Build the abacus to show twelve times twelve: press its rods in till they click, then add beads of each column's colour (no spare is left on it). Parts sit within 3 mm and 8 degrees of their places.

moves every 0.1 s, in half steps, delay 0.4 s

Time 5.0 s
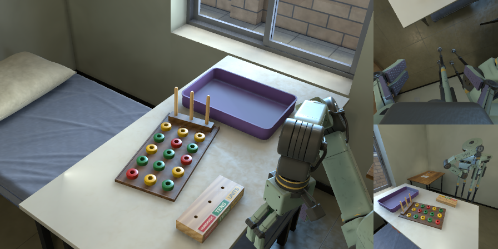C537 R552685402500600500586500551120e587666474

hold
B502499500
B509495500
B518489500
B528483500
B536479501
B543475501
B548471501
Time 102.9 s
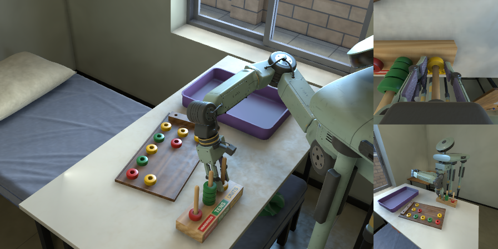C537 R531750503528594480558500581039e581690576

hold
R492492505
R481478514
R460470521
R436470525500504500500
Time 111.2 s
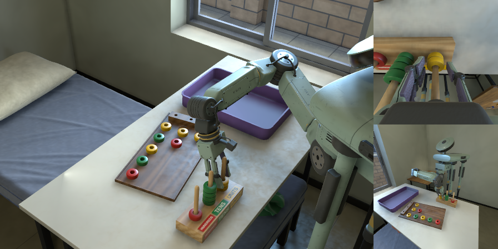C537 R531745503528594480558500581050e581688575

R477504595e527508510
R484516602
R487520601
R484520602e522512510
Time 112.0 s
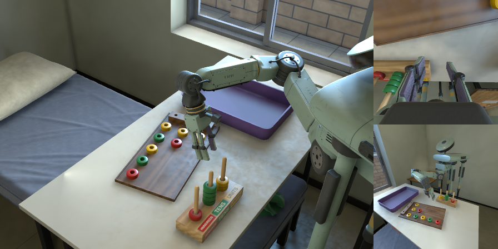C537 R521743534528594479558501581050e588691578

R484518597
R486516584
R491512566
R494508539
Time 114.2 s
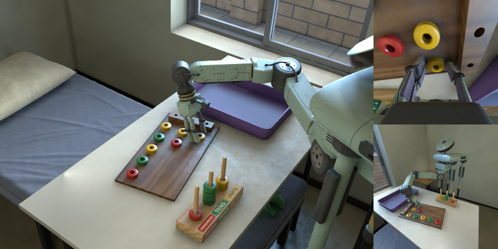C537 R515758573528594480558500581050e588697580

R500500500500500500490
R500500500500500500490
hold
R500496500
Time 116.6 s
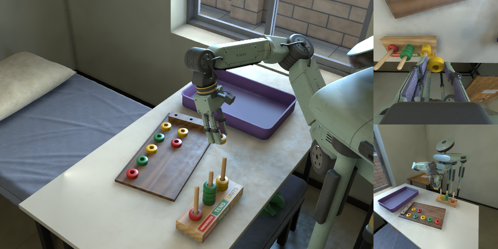C537 R528714517527594481558500581039e589671571

R501500498498500499500
hold
hold
hold
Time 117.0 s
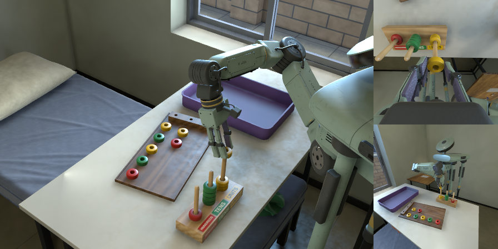C537 R531715503528594481558499581039e583674571

R497512501
R497524501
R500532500
R502536501
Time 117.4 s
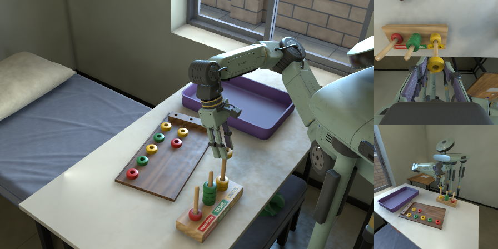C537 R531715503528594480558500581039e583674571

R500552500
R500568500
R500574500e498528511
R500568500
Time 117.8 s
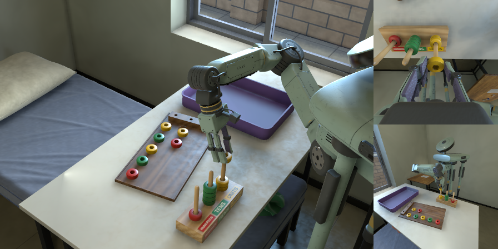C537 R531720503528594480558500581039e583676571

R500552500
R500534500
R500516500
hold
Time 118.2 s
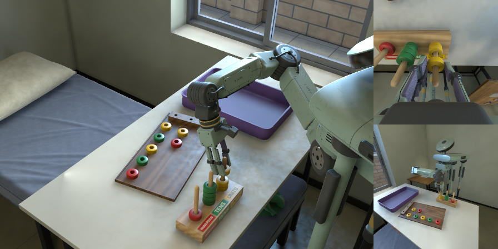C537 R531735503528594480558499582039e582682574

hold
R500500500500500500511
hold
hold
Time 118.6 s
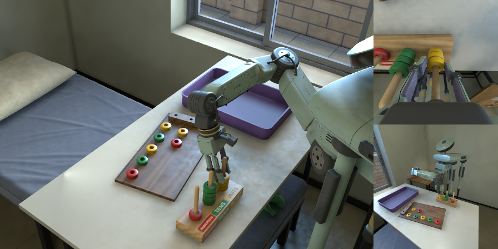C537 R531741503528594480558500582039e581686575

hold
hold
hold
R491490506
R477474516
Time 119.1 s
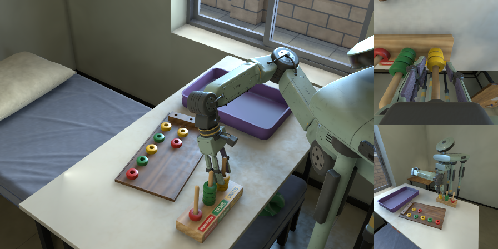C537 R531741503528594480558500582046e582686575

R457468534
R437478552
R424496565e474508492
R418514571e468514491
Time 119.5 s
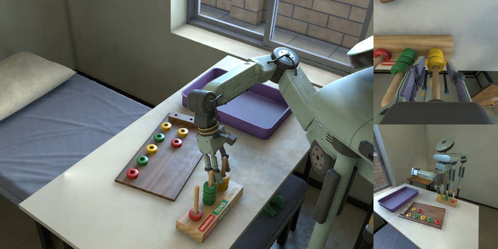C537 R530739504528594480558500582050e581686575

R418524571502500501500e464516489
R421526570
R420526572
R419526573
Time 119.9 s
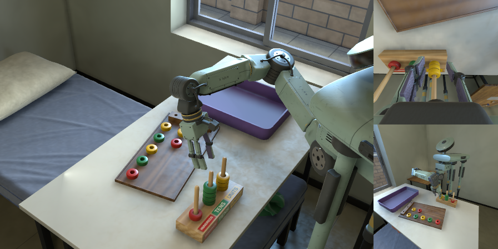C537 R516736515528594480558500581050e577686573

R418528571e448506471
R421526570e447494463
R421524570e439506458
R418524571e430524450
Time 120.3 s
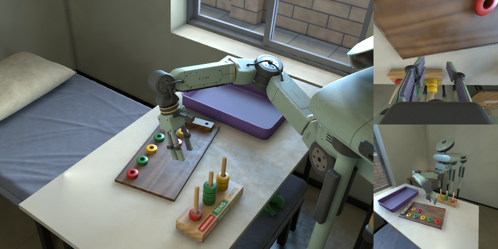C537 R499741530528594480558500581050e569690570

R428524563e431526445
R445520548
R466512530
R485506512
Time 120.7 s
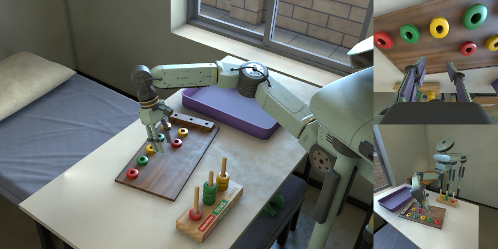C537 R484746544529594479558500581050e556692563

hold
hold
hold
hold
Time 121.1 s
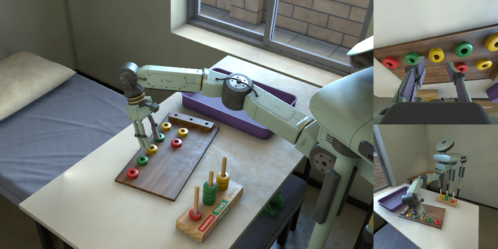C537 R472749554528594479558500581050e544697552

R500516500
R499532502
R499540502
R500532500
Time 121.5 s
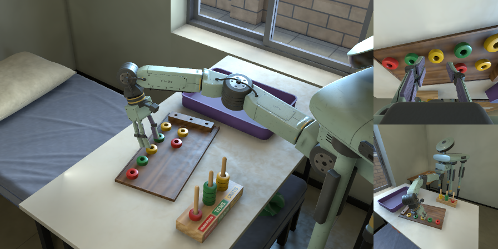C537 R471750555528594480558500581050e543697552

R501520498
hold
hold
hold
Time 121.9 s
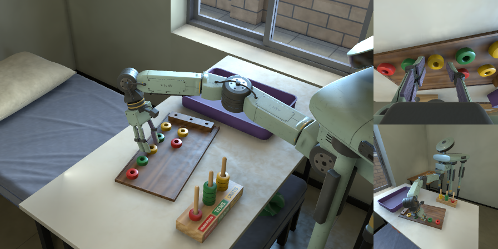C537 R471755555528594480558500581050e543700552

R500500500500500500460
R500500500500500500460
R500500500500500500460
R500500500500500500460
R500500500500500500490
R500500500500500500490
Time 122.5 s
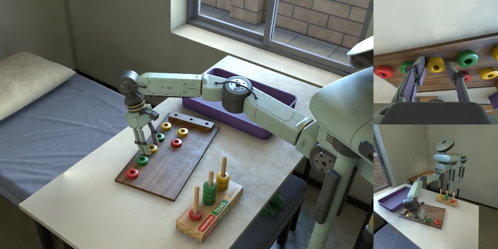C537 R471758555528594480558500581050e544701553

R500500500500500500490
hold
R500488500
R500466500
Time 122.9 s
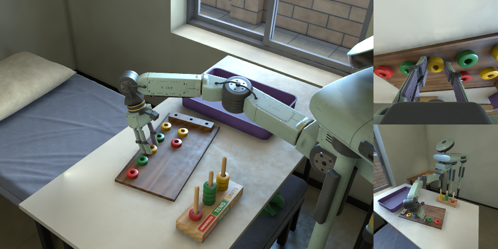C537 R471758555528594480558500581039e544701553

R506440494
R518422483
R537422469
R557436453
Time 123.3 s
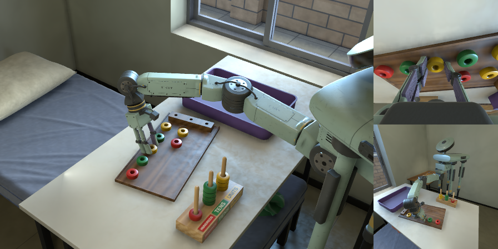C537 R471758555528594480558500581039e544701553

R569448442
R571452439e564460537
R569454438e556460527
R571456439e552464522
